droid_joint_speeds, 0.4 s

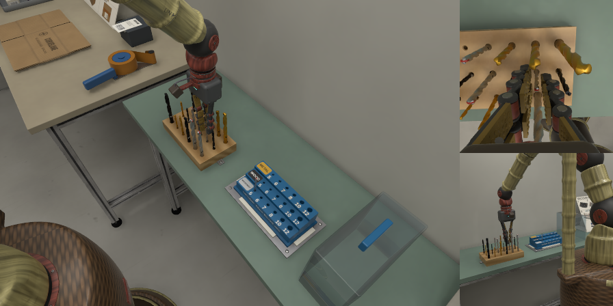R joints -31 22 26 88 0 44 18, 539 313 961, -1 0 -100, 23 -97 0, 12. Torso joints 261. Camera 360 -275 1576, 25 59 -77, 92 -40 -1

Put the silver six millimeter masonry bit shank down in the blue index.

[0.00, 0.01, 0.00, -0.01, 0.00, 0.01, 0.00, 1.00, 0.000]
